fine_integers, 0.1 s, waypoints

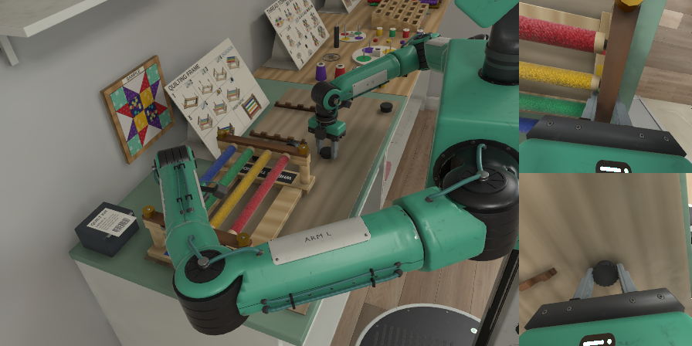R 458 -339 842, -1 1 -100, -95 32 1, 42. L 646 185 940, -1 0 -100, 8 100 0, 28. Base. Camera 159 780 1677, 35 -71 -61, -92 -37 -10
45792,-33888,84236,18288,-25529,-138,4241,64624,18490,94039,-1207,-31341,-14,2773,0,0,0

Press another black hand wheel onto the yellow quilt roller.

45785,-33924,84333,18237,-25547,-260,3272,64640,18449,94039,-1437,-31349,3,0,1,4,6
